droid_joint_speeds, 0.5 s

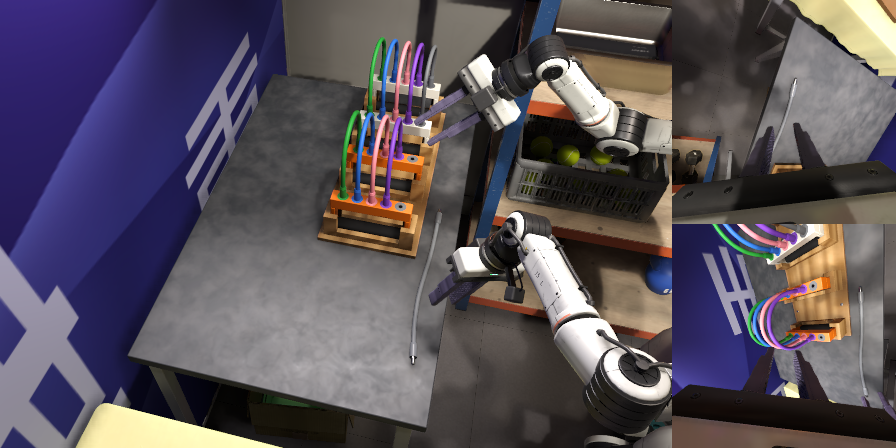R joints 73 7 -27 75 27 -94 -47, 710 -109 315, 69 16 -70, -71 30 -63, 36. L joints 97 27 -102 91 74 -73 13, 589 119 111, 39 3 -92, 75 57 33, 36. Torso joints 300. Base. Camera 556 806 1120, 23 -60 -77, -94 -35 0

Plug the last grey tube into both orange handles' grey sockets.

[0.02, -0.05, -0.28, -0.42, 0.03, -0.02, -0.46, 0.72, -0.06, -0.20, 0.02, -0.58, 0.32, -0.18, -0.72, 0.72, 0.000, 0.000, 0.000, 0.000]
